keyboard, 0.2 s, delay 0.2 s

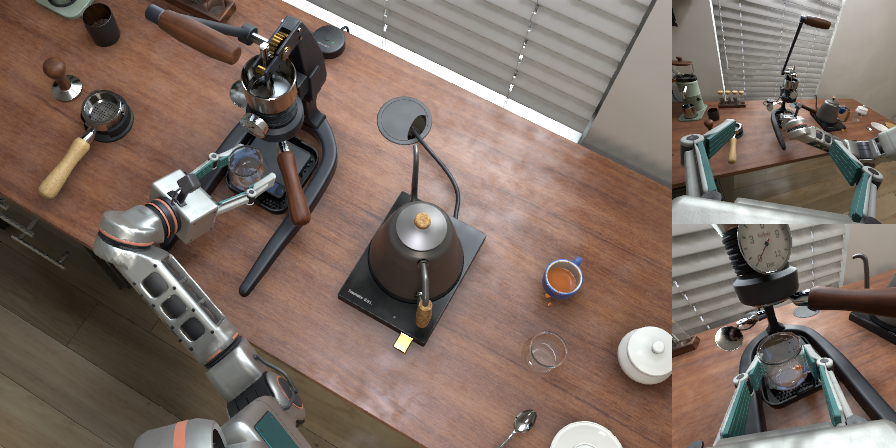R -177 1274 633, 65 40 64, 70 0 -71, 65. L -552 1011 382, 74 30 60, 61 7 -79, 144. Camera 1349, -2 92 38, 100 2 0

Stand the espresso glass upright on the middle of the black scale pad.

R> d10 f2 w10 x6
